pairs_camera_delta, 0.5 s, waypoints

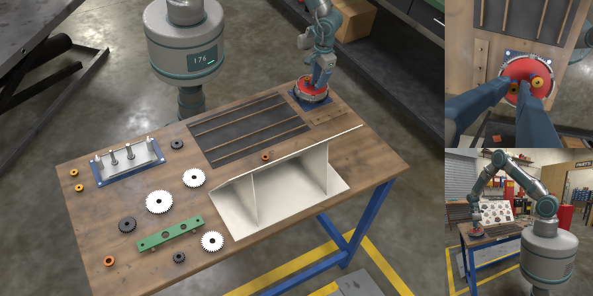R 351 -250 1503, 1 64 77, -37 -71 60, 18. Base. Camera 1084, -1 -64 -77

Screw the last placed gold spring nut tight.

position x=+10 y=+2 z=-1 rotation rx=+0.9 ry=+41.7 rz=+48.5 grip=-18 | base forward=+0 left=+1 turn_left=+0.0
